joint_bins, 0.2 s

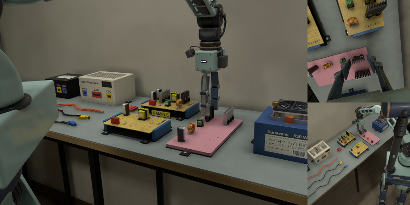R joints -32 70 30 54 -32 62 -83, 494 469 58, 0 -1 -100, 60 80 -1, 60. Torso joints 407. Base. Camera 266 -428 350, 5 96 -28, 100 -7 -5

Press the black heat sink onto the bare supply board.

127 130 128 127 128 127 128 38 128 128 128 128
